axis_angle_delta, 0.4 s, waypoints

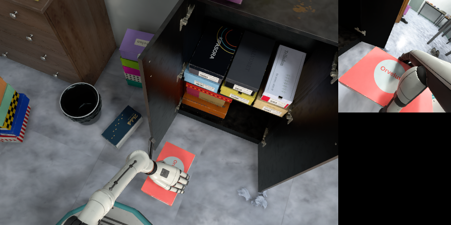R 524 -178 421, 15 4 -99, -6 -100 -5, 136, tips 22 -26 168, 30 157 171, 6 153 177, -17 151 171, -39 159 137. Base. Camera 254 -265 1871, 36 13 -92, 33 -94 0

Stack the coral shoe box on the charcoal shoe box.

position: -1.3 5.0 8.7; rotation: 0.15 0.06 0.99 4.5; thumb: -0.3 1.2 0.3; index: -0.1 -1.5 0.5; middle: 0.1 -1.4 0.2; ring: 0.1 -0.8 0.2
base: 0.0 0.0 0.0
